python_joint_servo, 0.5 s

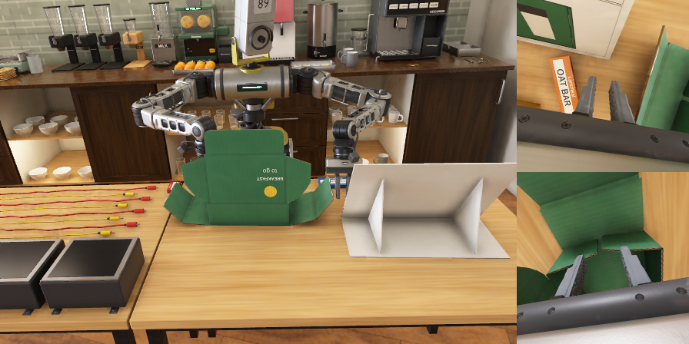R joints 85 32 -86 88 -94 91 -29, 491 -139 88, 0 0 -100, -100 10 0, 50. L joints 73 56 -78 97 70 -75 37, 522 288 62, 30 -2 -95, -7 -100 0, 20. Torso joints 363. Base. Camera 1588 48 702, -89 -2 -46, -1 100 -4
right.servo_j([1.476, 0.567, -1.501, 1.532, -1.648, 1.584, -0.514])
right.gripper.move(0.050)
left.servo_j([1.274, 0.984, -1.353, 1.685, 1.227, -1.307, 0.639])
left.gripper.move(0.020)
torso.move(0.363)
base.move(0.000, 0.000, 0.000)

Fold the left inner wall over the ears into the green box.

right.servo_j([1.462, 0.566, -1.510, 1.527, -1.658, 1.570, -0.516])
left.servo_j([1.288, 0.909, -1.336, 1.722, 1.201, -1.372, 0.734])
left.gripper.move(0.072)
